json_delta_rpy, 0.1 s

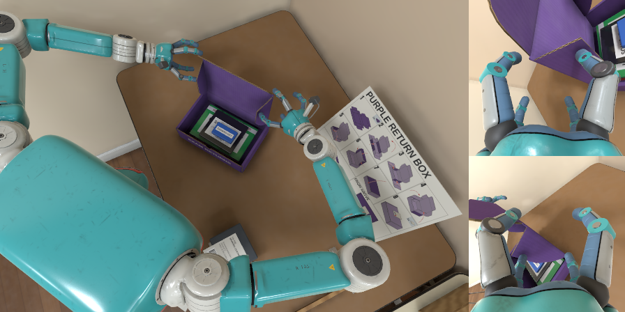R 567 -178 227, 50 79 -36, -4 -40 -92, 100, tips 0 -57 123, 57 0 123, 0 57 124, -63 0 123. L 561 135 227, 55 -76 -36, -84 -52 -17, 104, tips 0 61 122, 56 0 124, 0 -56 123, -56 0 124. Base. Camera 122 -297 1018, 28 18 -94, 53 -85 -1

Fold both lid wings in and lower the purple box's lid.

{"right": {"position": {"x": 1.2, "y": 3.1, "z": 1.3}, "rotation": {"roll": -2.7, "pitch": -0.2, "yaw": 3.0}, "grip": 0.78}, "left": {"position": {"x": 1.8, "y": -3.1, "z": 1.6}, "rotation": {"roll": 2.5, "pitch": -0.2, "yaw": -2.8}, "grip": 0.80}}
